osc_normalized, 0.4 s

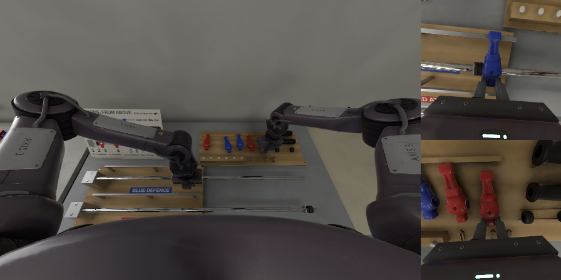R 518 -296 16, -5 0 -100, 7 -100 0, 19. L 319 86 80, 0 0 -100, 0 -100 0, 19. Base. Head 0 56. Camera 128 -1 711, 56 0 -83, 0 -100 0

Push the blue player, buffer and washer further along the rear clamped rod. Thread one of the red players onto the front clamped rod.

[-0.004, 0.002, 0.055, 0.000, 0.000, 0.000, 0.81, 0.001, 0.002, 0.002, 0.002, 0.004, -0.001, 0.77, 0.000, 0.000, 0.000, 0.000, 0.000]
